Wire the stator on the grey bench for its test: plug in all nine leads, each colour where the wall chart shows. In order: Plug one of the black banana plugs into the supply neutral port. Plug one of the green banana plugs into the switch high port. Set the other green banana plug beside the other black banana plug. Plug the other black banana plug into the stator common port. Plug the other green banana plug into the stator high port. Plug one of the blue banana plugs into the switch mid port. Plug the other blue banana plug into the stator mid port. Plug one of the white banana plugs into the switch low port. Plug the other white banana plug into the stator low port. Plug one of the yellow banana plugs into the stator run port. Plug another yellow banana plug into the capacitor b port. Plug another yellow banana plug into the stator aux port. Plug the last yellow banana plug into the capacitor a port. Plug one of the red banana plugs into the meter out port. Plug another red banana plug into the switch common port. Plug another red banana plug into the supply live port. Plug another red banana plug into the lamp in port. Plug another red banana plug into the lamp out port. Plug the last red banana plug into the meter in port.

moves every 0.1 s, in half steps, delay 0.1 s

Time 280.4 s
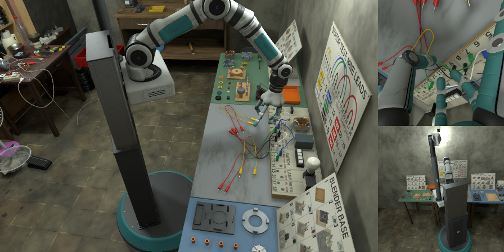C541 R571719506481597486593513465036t500474646i613464629m515521647r485521647l389464631e513583515

R454508432510440503500
R453510433510440503500
R453508433509440502500
R452508432509440502500
R452508432508440503500
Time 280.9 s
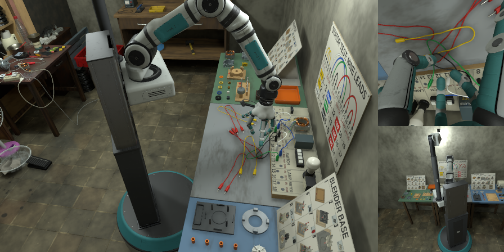C541 R559721487487598487596516522036t500474646i613464629m515521647r485521647l389464631e508577505

R454510432506440502500
R454510432506440502500
R453514433506440502500
R455522437503440502500
R462534448502442501500
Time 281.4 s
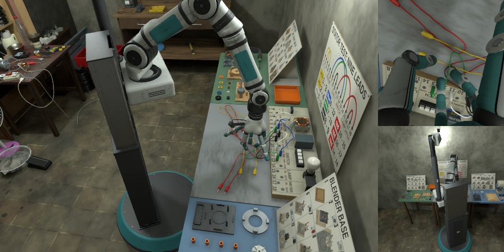C541 R547725468492599488568514572036t500474646i613464629m515521647r485521647l389464631e503574493

R469542458500446503500
R479540471502456501500
R485538481503470500500
R488536483501484498500
R488534486500496500500
